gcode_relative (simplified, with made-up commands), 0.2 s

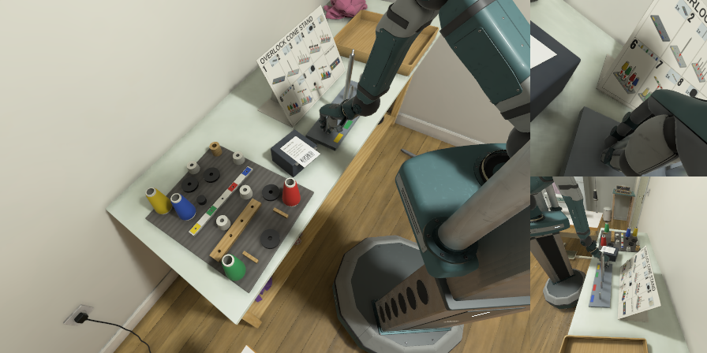R 470 293 841, 3 6 -100, 86 51 5, 4, tips 17 35 124, 21 53 126, 4 55 126. Base. Camera -231 465 1636, 55 7 -83, -5 -99 -11

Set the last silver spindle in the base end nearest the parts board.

G91 G1 X0.0 Y0.0 Z0.0 A0.0 B0.0 C0.0 S9.0
M100 (thumb) -0.6 -5.9 0.2
M100 (index) 0.3 4.9 0.2
M100 (middle) -0.2 4.6 0.5
